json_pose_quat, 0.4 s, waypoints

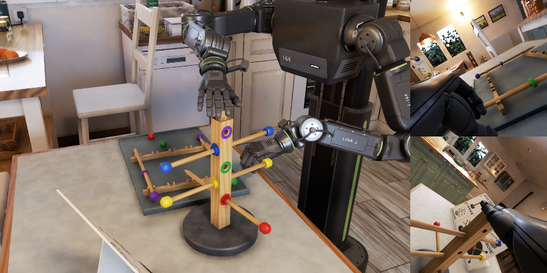R 589 186 256, 21 30 -93, 53 77 36, 25, tips 46 87 62, 22 121 81, 3 130 84, -15 122 82, -34 103 71. L 448 115 55, 34 -34 -88, -90 15 -40, 18, tips 12 -4 105, 17 -33 95, 4 -35 95, -8 -29 83, -18 -34 80. Base. Camera 1090 821 611, -53 -73 -44, -81 59 0
{"right": {"position": [0.589, 0.186, 0.256], "rotation": [0.055, 0.293, 0.938, 0.175], "gripper": 0.025, "thumb": [0.046, 0.087, 0.062], "index": [0.022, 0.121, 0.081], "middle": [0.003, 0.130, 0.084], "ring": [-0.015, 0.122, 0.082], "little": [-0.034, 0.103, 0.071]}, "left": {"position": [0.448, 0.115, 0.055], "rotation": [0.026, -0.606, 0.757, -0.245], "gripper": 0.018, "thumb": [0.012, -0.004, 0.105], "index": [0.017, -0.033, 0.095], "middle": [0.004, -0.035, 0.095], "ring": [-0.008, -0.029, 0.083], "little": [-0.018, -0.034, 0.080]}, "base": [0.000, 0.000, 0.000]}

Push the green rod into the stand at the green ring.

{"right": {"position": [0.588, 0.184, 0.242], "rotation": [0.047, 0.295, 0.942, 0.150], "gripper": 0.011, "index": [0.004, 0.108, 0.091], "middle": [0.025, 0.104, 0.102], "little": [-0.034, 0.103, 0.072]}, "left": {"position": [0.464, 0.023, 0.067], "rotation": [0.046, -0.570, 0.795, -0.203], "index": [0.017, -0.033, 0.096], "middle": [0.005, -0.034, 0.095], "little": [-0.017, -0.034, 0.081]}, "base": [0.000, 0.000, -0.001]}
